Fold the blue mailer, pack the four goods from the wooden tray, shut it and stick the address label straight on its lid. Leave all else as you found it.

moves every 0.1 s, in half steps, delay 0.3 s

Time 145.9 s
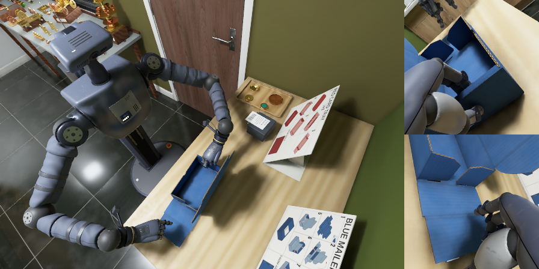C557 R432727274509600502594491533071t515488623i515605624m506543574r490540567l478539560e330681282 L488731351490598485559518579004t517461623i523441625m507442624r490457556l478458551e496690452

R539504506514476483500t500511488i500486484
R540504508514474483500t501511485i501490485
R542506509513472482500t500505491i501497493
R543506507514472480500t499502497i500501500
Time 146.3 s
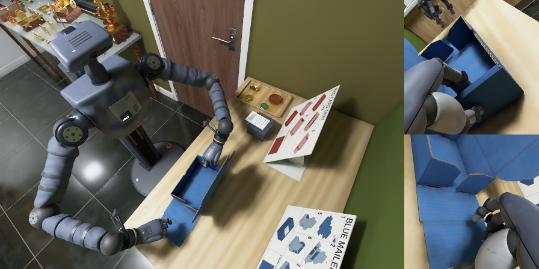C557 R435727275513599506591486539049t515503623i515591625m506543574r490540567l478539560e334685282 L488731351490598485559518579004t517461623i523441625m507442624r490457556l478458551e496690452

R543506507515474482500t499504499i500497500m500500499r500500498l500500499
R543506507515474482500t500501500i500499499m501500500r500500499
R542506509514474483500t500505500i500494498m501500498r500501498l501501498
R540506508514474483500t500508499i501492497m500500497r500500497l501501497
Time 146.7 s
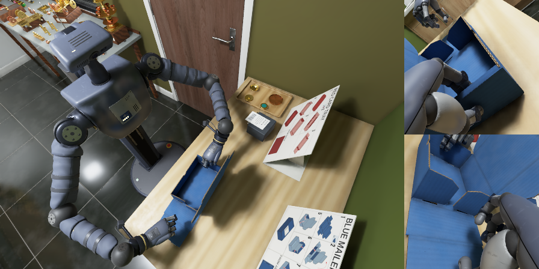C557 R445728278525594523576467556032t516514610i516578609m506543574r490540567l478539560e346693284 L488731351490598485559518579004t517461623i523441625m507442624r490457556l478458551e496690452

R536506507511476483500t501499497i500502499m500500501r500500501l500500501
R527504505507484488500
R519502503505490494500i499506501l500500502
Rt500498500
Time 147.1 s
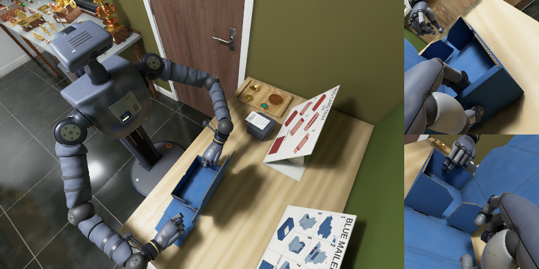C557 R454729280531587539558450564024t515519609i517573607m507543572r490540564l479540558e363697286 L488731351490598485559518579004t517461623i523441625m507442624r490457556l478458551e496690452

hold
hold
hold
L502512501503498500500
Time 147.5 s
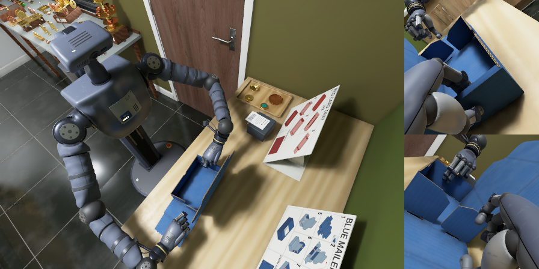C557 R458729281533583546548444567029t516516607i516578607m506543574r490540566l479539559e372696287 L488731351490598485559518579004t517461623i523441625m507442624r490457556l478458551e496690452

L500514500503494500500
L498514496502488501500
L496516492503486503500
L498522493506490499500
L497526495508496496500
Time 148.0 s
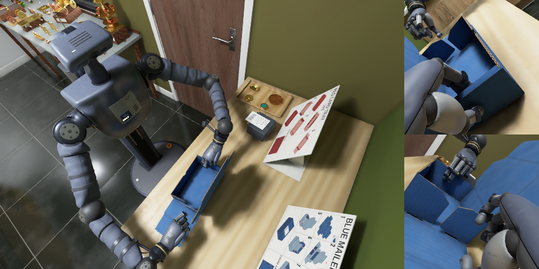C557 R458729281533583545549444567030t516516607i516578608m506543575r490540566l479539559e372696287 L487731350491598485557518580004t517461623i523441625m507442624r490457556l478458551e496690453

L498530496511498496500t501485494i499506498
L498534496511500496500
R503504497 L498536496510500498500
hold
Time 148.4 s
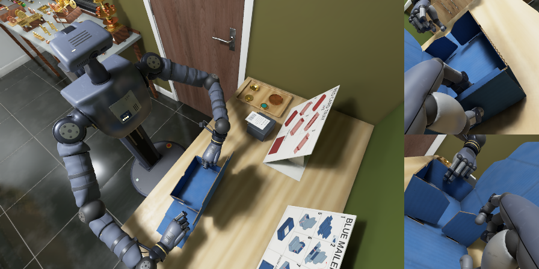C557 R458729281533583545549444567030t516516607i516578608m506543575r490540566l479539559e372696287 L487731349494599486552515584005t516462623i523443624m507443624r490457556l478458551e496690452

hold
R499492507499500504500 L498530499507500504500
R492476522496498507500e466496490 L498524499
R485462534495498509500 L497514497507498501500
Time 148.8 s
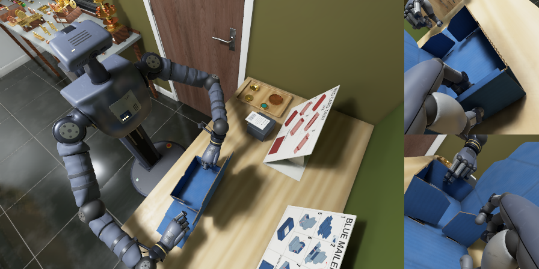C557 R458729281533583545549444567030t516516607i516578608m506543575r490540566l479539559e372696287 L487732349497599490552510585005t517463623i523443624m507443623r490457554l478458551e497689451

R481452544494498511500 L497506497507498501500
R481456542495498509500 L498500496507498501500
R486468530496498507500 L497496497e505490494
R493482515
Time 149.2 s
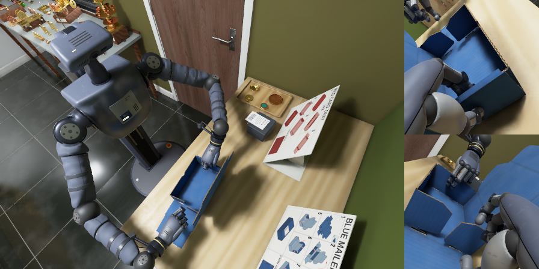C557 R456724286529586543551448569030t516516607i516578608m506543575r490540566l479539559e366696285 L487732349497600492551508585005t517463623i523443624m507443623r490457555l478458551e497689450

R498494506
L500500500
Lt501484494i499507497m499507497
hold
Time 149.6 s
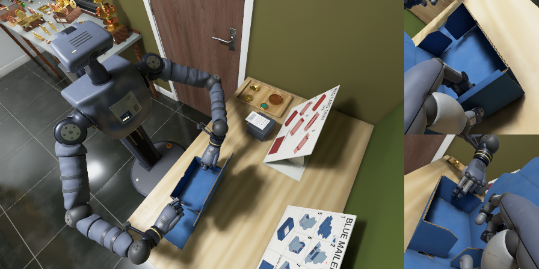C557 R453717292524588540553454571030t516516607i516578608m506543575r490540566l479539559e360694284 L487731349497600495551506586005t516462623i523443624m507443624r490457556l478458551e498687449

hold
R499500502 L499498502
L497498503
hold
hold
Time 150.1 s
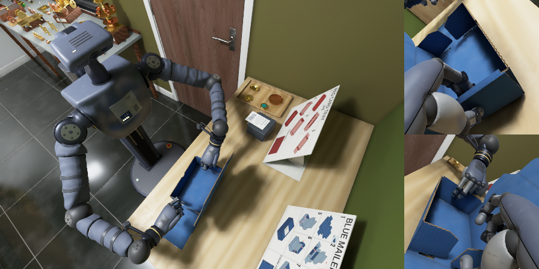C557 R453716293524588541553453571030t516516607i516578608m506543575r490540566l479539559e360694284 L487731349497600495551506586005t516462623i523443624m506443624r490457556l478458551e498687449

hold
Rt504502501i500503502m500500501
Rt527516504i500519506m499499515r500499505l500500501
Rt547536497i503540505m497529545r498509535l499500516
Rt548554482i506551495m497582543r494552554l493521540
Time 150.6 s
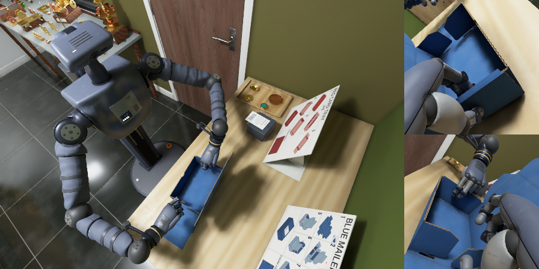C557 R452716293524588541553453571030t516516607i516578608m506543575r490540566l479539559e360694284 L486731349497600495551506586005t516462623i523443624m506443624r490457556l478458551e498687449

Rt524563469i508540488m499602513r492596530l482564537
Rt495555469i508524485m501576486r495589500l481579510
Rt486535478m501532482l487557489
Rt487515491i503506494m500510491l497525483
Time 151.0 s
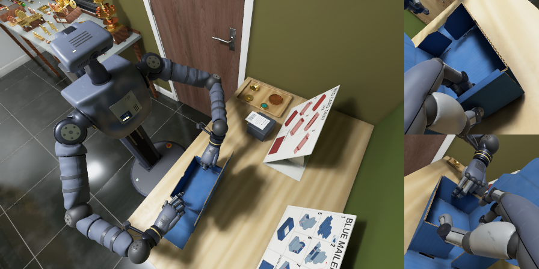C557 R452717293524588541553453571038t570558600i520626611m503595627r486567616l477548591e360694284 L486731349497600495551506586005t516462623i523443624m506443624r490457556l478458551e498687449

Rt492504499m500507493r499509491l500509491
R503504503t495501501
R505516507503500500500 L500502500
R510534513505500497500 L500504500
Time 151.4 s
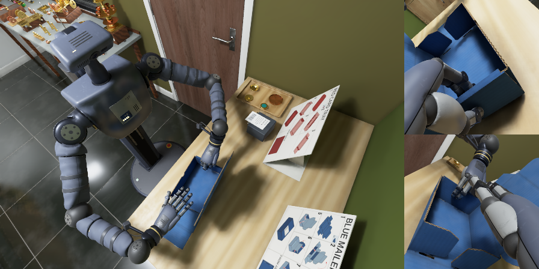C557 R452717293524588541553453571028t559603573i526643598m504649606r483639604l460620589e360694284 L486731349497600495551506586005t516462623i523443624m506443624r490457556l478458551e498687449

R517552520509502492500 L500506500
R522566524512502492500
R522572526512502492500
R518566523509500492500
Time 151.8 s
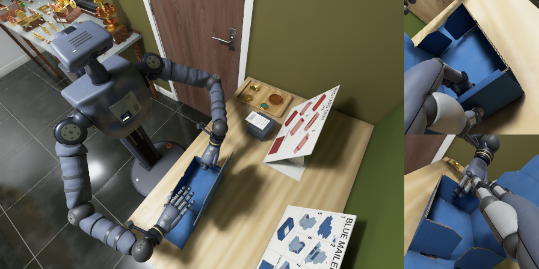C557 R454722295525587543552450570030t555604574i527644597m504653602r482645597l460623585e361696285 L486731349497600495551506586005t516462623i523443624m506443624r490457556l478458551e498687449

R510552513504500495500
R505538504
R500528500
R501518498500500500500
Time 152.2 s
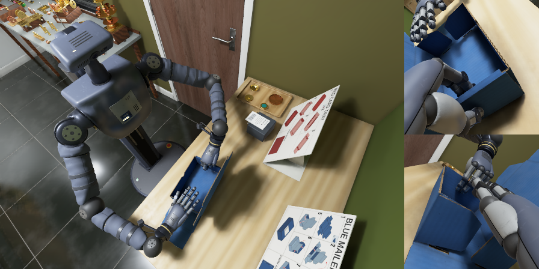C557 R459736300531581550549442565030t555604574i527644597m504653602r482645597l460623585e365704292 L486731349497600495551506586004t516462623i523443624m506443624r490457556l478458551e498687449

R505512497t502499501
R508510496
R508510496t502499502
R504510498502498501500t500499502 L500502500
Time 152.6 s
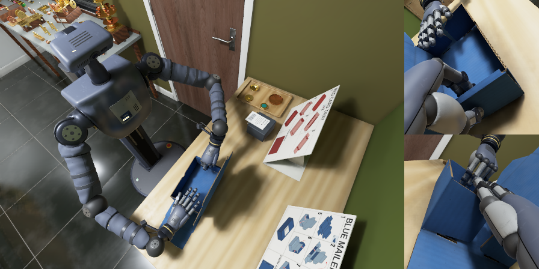C557 R459740300531581550549441564029t554605573i527644597m504653602r482645597l460623585e367706294 L486731349497600495551506586005t516462623i523443624m506443624r490457556l478458551e498687449

R499510502503496505500t500499502
R497510503504494508500t500499502
R498512506505492509500
R498514506506492508500t500499502
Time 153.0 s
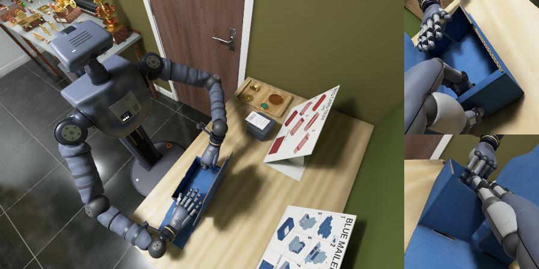C557 R460741300530580551549441564030t557604573i527644597m504653602r482645597l460623585e370705294 L486731349497600495551506586004t516462623i523443624m506443624r490457556l478458551e498687449

R498516506505496507500t498499502l500498502
R497516510502498507500l500497503e501498498
R496516515502498507500t499499501l500497504
R494516513502498507500t501499501l500498503
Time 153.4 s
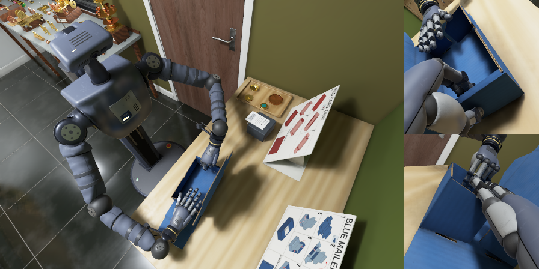C557 R460741301524580555548440565030t557603574i527644597m504653602r482645597l460625583e374704294 L486731349497600495551506586004t516462623i523443624m506443624r490457556l478458551e498687449

R495518512l500498503
R495518509503498505500t503499501l500497503
hold
Rl499497503
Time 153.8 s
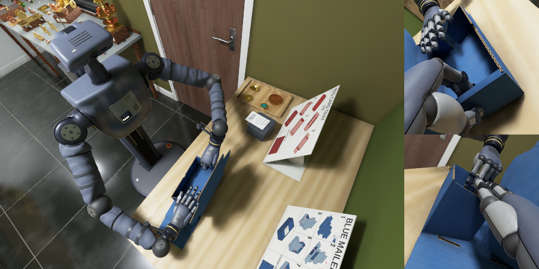C557 R460741303522580556548441565029t552605574i527644597m504653602r482645597l461624584e373704294 L486731349497600495551506586004t516462623i523443624m506443624r490457556l478458551e498687449

Rt503498502l499497503
Rt503498502l499497503
Rt503498502l499498503 L500504500
Rt501498502 L498506499503500500500
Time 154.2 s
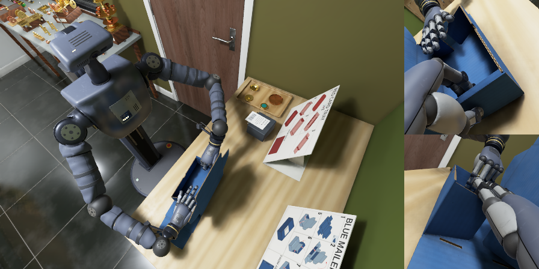C557 R460742304522579557548441565029t554605574i527644597m504653602r482645597l460622585e373704294 L486731349497600495551506586004t516462623i523443624m506443624r490457556l478458551e498687449

Rt504497502 L500510497
Rt502498502 L498516496504498498500
Rt501499501l499498502 L498524496505498497500
L497530495507498498500
R497518500501500506500l500499501 L495532496
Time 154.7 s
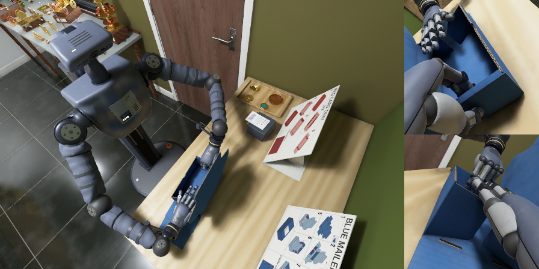C557 R460741304522579557547441565030t556604575i527644597m504653602r482645597l460623585e373704294 L486731349498600496551505586004t516462623i523443624m506443624r490457556l478458551e498687449

Rt504498501l500498502 L497534497
L497534497506500502500
Rt504498501l500498502
Rt504498501l501499501
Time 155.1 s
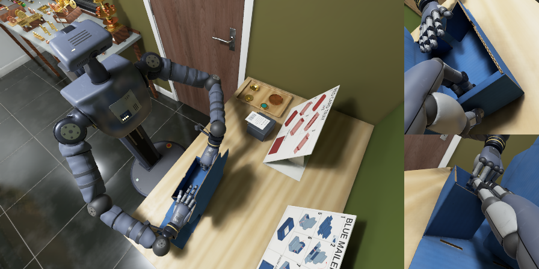C557 R460741304522580556548441565029t554604575i527644597m504653602r482645597l459623585e374704294 L486732349501600498549502587004t516464623i523444623m506445623r490457555l478458551e498687447

Rt504498501
Rt505497501
L498534499
Rt502498501 L498536499506498502500
Rt503498501 L498538499507498501500
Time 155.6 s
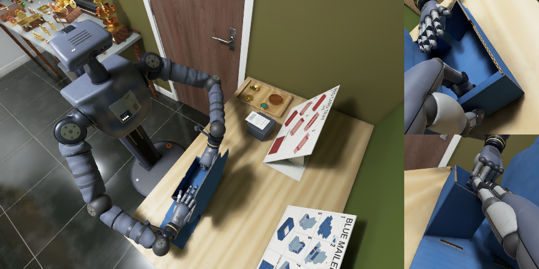C557 R459742304521580556548441565029t555604574i527644597m504653602r482645597l460622586e373704294 L486732348501600498550501587004t516465623i523445623m506445623r490457554l478458551e498687447

Rt502498501 L498538499509500502500
L497540500509500502500
Rt502498501
Rt504497501 L499538502
Rt507496501l499499501
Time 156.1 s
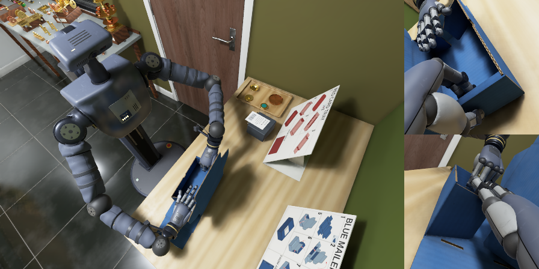C557 R459742304521580556548441565030t557603574i527644597m504653602r482645597l461622585e373704294 L486733348503600500549498587005t516465624i522446623m506446622r490457554l478458551e498687446

hold
Rt501499502
hold
Rl500499502
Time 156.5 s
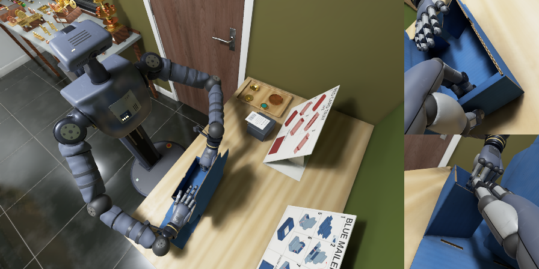C557 R459742304521580557549441565031t556603574i527644597m504653602r482645597l460622585e373704294 L486733348504600501549497587005t516465624i522446623m506446622r490457553l478458551e498687445

L499532502t503471487i499508497m500508496
Rt500499502 L499524502t503467485i498510496m499510495
R500516497t500499502 L499514502
R497512495l500499502 L499506502
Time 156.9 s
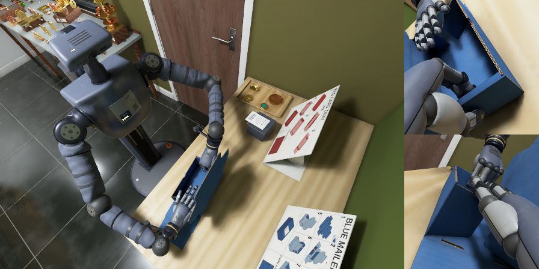C557 R459742304521580557548441565030t557603574i527644597m504653602r482645597l460623585e373704294 L486733348504600501549497587005t516465624i522446623m506446622r490457553l478458551e498687445

R494510492t502498502 L500502500i499511495
R492508491t500499502l500498503 Li499512495
R494498492l500495505 L500500497
R497486497l500495505 L500498497
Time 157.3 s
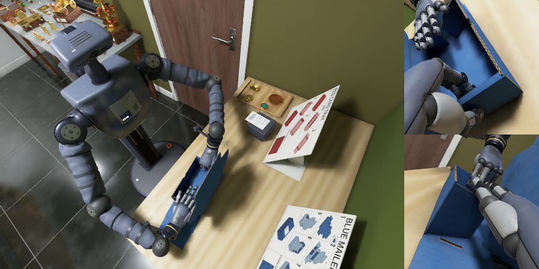C557 R459741303522580556548441565031t557603574i527644597m504653602r482645597l460624584e373704294 L486733349503600503549496587004t515464624i522445623m505445623r490457554l478458551e499687445

R495464493501504506500t499501500l499497503 L501498498500500503500
R489442485495510506500t499502498l499503497 L502498501
R479446475488516508500l499504496 L502500504500502500500
R470470464484522510500t499501499 L502500504500506500500
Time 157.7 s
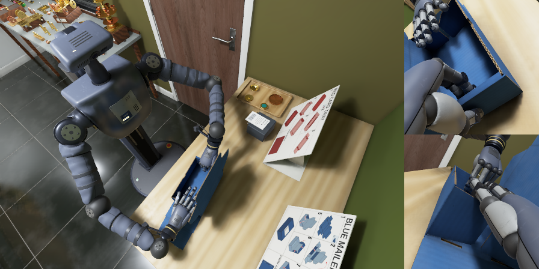C557 R458740302521580556549442565032t557602576i527644597m504653602r482645597l461620589e372704293 L486732349502600503549496587004t515463624i522444624m505445623r490457555l478458551e499687445

R467490465484524510500l500501498 L503500503500506500500
R473496473487520510500 L502500501500504500500
R478496479489516507500t501500500e456482487 L502500501500504500500
R478498482489516507500l500499501 L503502503500504500500
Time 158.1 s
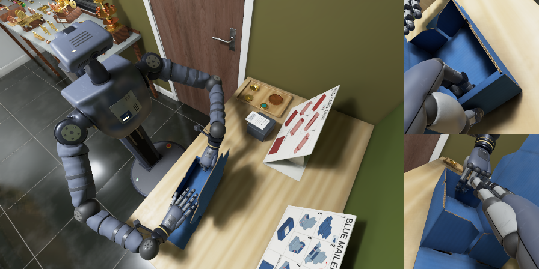C557 R454730296521586547559450563030t556604574i527644597m504653602r482645597l460623586e361700288 L486732349502600503551497586004t515463624i522444624m505445623r490457555l478458551e499686446

R477498484489516507500t499500500l500499501 L503502503500504500500i498514494m501512494
R477498484491516508500l500502497 L500500503500504500500
R477498484491516508500 L500500503500504500500
R477498484489516507500 L502500504500504500500
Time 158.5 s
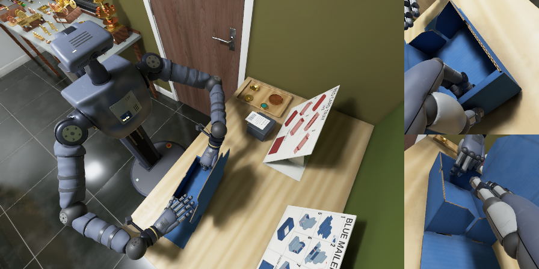C557 R449729291522591536571460558030t557603575i527644597m504653602r482645597l460621588e351696285 L487732350502600503554497584004t516463624i522444624m505445623r490457556l478458551e499686445

R477498484489516507500 L503500503500504500500
R477498484491514508500 L503500503500506500500
R477498484491514508500
R476496482489516507500 L500500503500504500500
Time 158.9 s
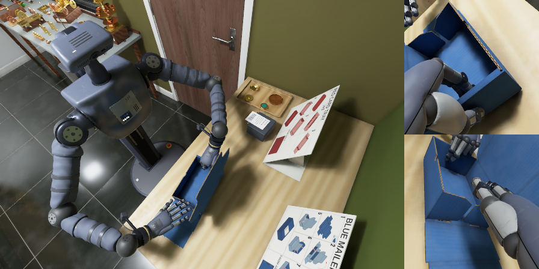C557 R444729286520594526580469552030t555604575i527644597m504653602r482645597l461620589e342693284 L487732350502600503556497583004t517463624i522444624m508445623r490457556l478458551e499686446

R470496480487520510500 L500500503500504500500
R462496474484524513500 L503500503500506500500
R465496473485522511500 L503500503
R474498481490516509500 L502500501500504500500
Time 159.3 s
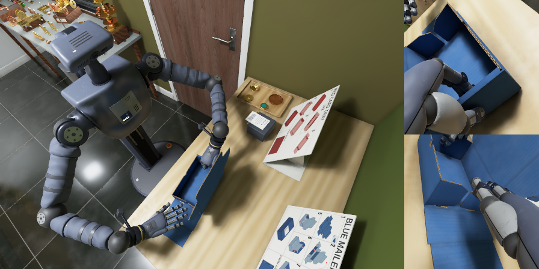C557 R438728282517597516587477544030t555604575i527644597m504653602r482645597l461620589e335688283 L487732351502600502559497581004t517463624i522444624m508445623r490457556l478458551e499686446

R486498491495508506500 L500504503
R494500498 L499508502
L500510500
L500512500
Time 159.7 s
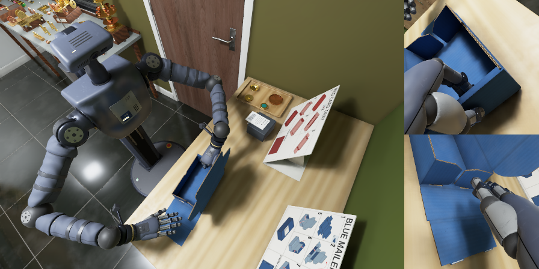C557 R431728277511599504594489531030t555604575i527644597m504653602r482645597l461620588e327680282 L488732351502600502562497579004t517463624i522444624m508445623r490457556l478458551e499686445

L500514500
hold
Lt500470485
hold
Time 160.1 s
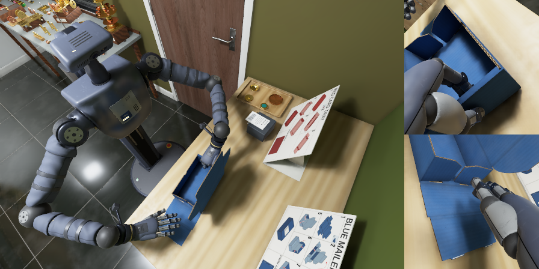C557 R430728276510599503595490530030t555604575i527644597m504653602r482645597l461620588e327680282 L488733351502600502562497578003t517463624i522444624m508446623r490457556l478458551e499686445

hold
hold
R503500497
R503502497
R503502497
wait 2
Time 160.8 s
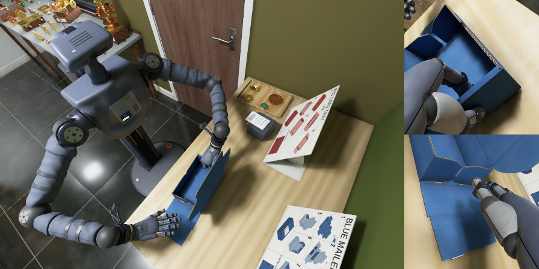C557 R430728276510599504595490530030t555604575i527644597m504653602r482645597l461621588e327680282 L488733351502600502562497578003t517463624i522444624m508446623r490457556l478458551e499686445

hold
Rt505498501i499498502m500498502
Rt520479512i496489511m499477517r501489510l500499500
Rt521450531i492479518m499424520r503450523l502477515
Rt497423544i491472520m501399484r506408503l512437510
Rt453410538i493473516m503421454r507411464l517423479
Rt444435522m502466454r505449448l513446459
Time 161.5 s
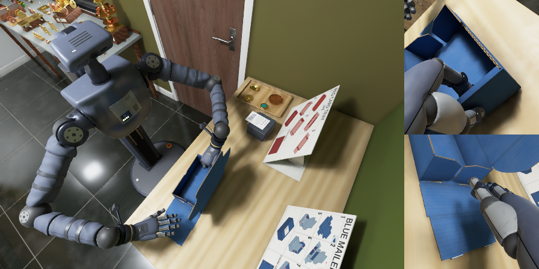C557 R430728276510599504595490530030t562599578i525640601m504647608r482643600l461620589e327680282 L488733351502600502562497578003t517463624i522444624m508446623r490457556l478458551e499686445

Rt457462503m501494479l508483465
Rt481482497l504499486
Rt491495498i500498500r500500496l501500493
Rt496509500i500491502m500500499l501500496
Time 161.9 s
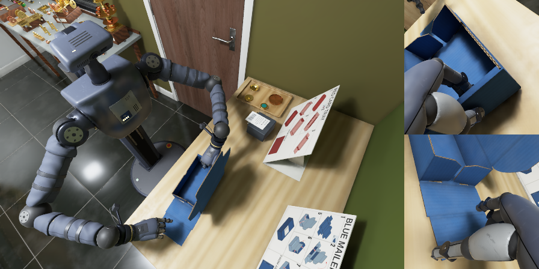C557 R430728276510599504595490530057t536505626i516609622m506544580r490541580l475540577e327680282 L488733351502600502562497578003t517463624i522444624m508446623r490457556l478458551e499686445

R504502498t498515499i500487501
R507504495t499513495i499484495
R508506494500498500500t500511489i500487491
R511506493500496500500t501511484i501487483
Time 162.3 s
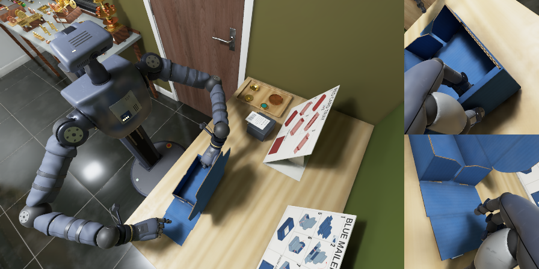C557 R430728276510599504595490530065t516493624i515603624m506544575r490540567l478539560e327680282 L488733351502600502562497578003t517463624i522444624m508446623r490457556l478458551e499686445

R515506492500494500500t501510493i501494496r500500499 Lt499470486i499514494m497512494
R517508488500494500500t500511499i501488495m500500498r500500497l501500498
R520510485500494500500t499501499i500499499m501500500r500500499l501500500
R521512484500492500500t500507497i501492496m500500499r500500499l500500499 Li498513495m500510495
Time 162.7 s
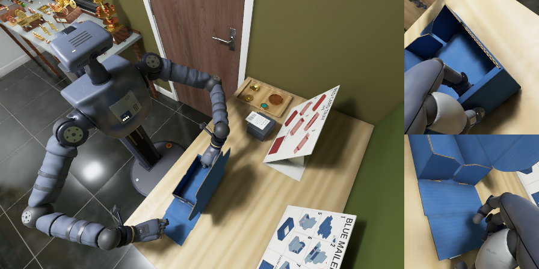C557 R432728275510599504594490532037t516511614i516582615m506544574r490540566l478539560e329681282 L488733351502600502562497578003t517463624i522444624m508446623r490457556l478458551e499686445

R523512485500492500500t501513494i502488495m500500497r500500497l500500498
R523514485499492502500t500497497i500503497m500500501r500500501l500500501
R524514484499492502500m500500502
R517518488499494502500r500500502
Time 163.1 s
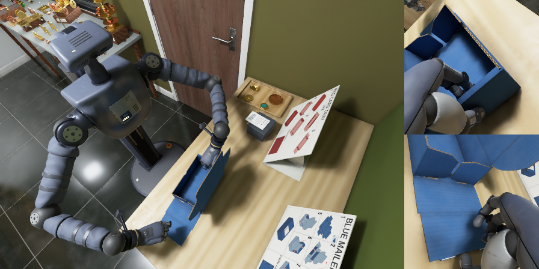C557 R436730273510599504592489537026t516519610i516575610m507544573r490540565l479539559e335685282 L488733351502600502562497578003t517463624i524444624m505446623r490457556l478458551e499686445

R509524495r500500501
R503536500496500502500
R503548503496500502500
R503546505496500502500
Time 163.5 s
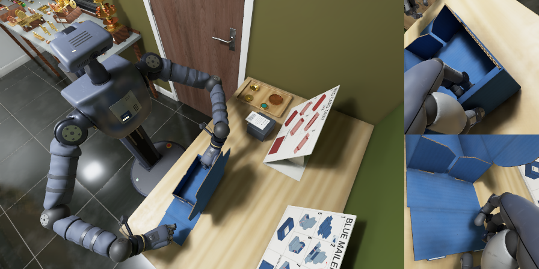C557 R440733270509600504590490542028t516517607i516577608m506544574r490540566l479539560e342688282 L488733351502600502562497579003t517463624i524444624m505446623r490457556l478458551e499686445

R505534504
R508518506
R508508512
R510506516 Lt498470486i497514494
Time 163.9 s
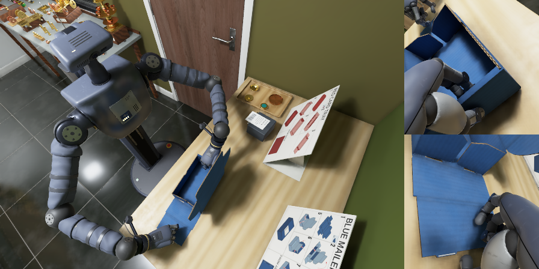C557 R440742270507600502590493542030t516516607i516578607m506544574r490540566l479539560e343691283 L488733351502600502562497579003t517463624i524444624m505446623r490457556l478458551e499686445

R510506516
R510500513504500498500
R508494512508500496500t503502499
R506486508516500493500t504503499
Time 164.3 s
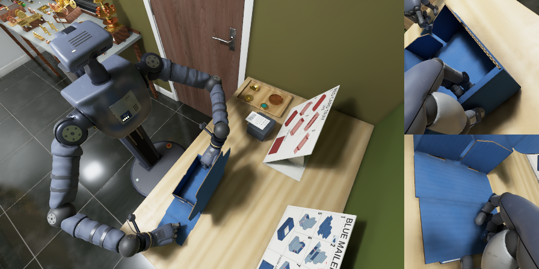C557 R442744272507600501590493542031t515515607i516578607m506544574r490540566l479539560e344692284 L488733351502600502562497579003t517463624i524444624m505446623r490457556l478458551e499686445

R505480507526500485500
R506482505531500482500t505504498e498508506
R505486504534500481500t505505497
R505488504535500480500 L497512500502502501500
